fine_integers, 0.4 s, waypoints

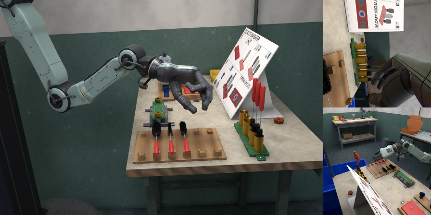R 717 -223 980, 44 -64 -63, 89 41 21, 18, tips 19 38 148, 31 75 150, 8 75 149, -14 48 80. Base. Camera 713 -1136 1349, -11 92 -38, 99 10 -5
71712,-22277,97987,13238,18561,-3748,1817,1948,3758,14819,3086,7489,14975,848,7482,14935,-1375,4815,7979,0,0,0

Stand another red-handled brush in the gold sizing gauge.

64646,-26034,94816,16839,20809,-849,1862,1875,3693,14820,3085,7426,14974,850,7478,14930,-1374,4814,7989,22,0,-3
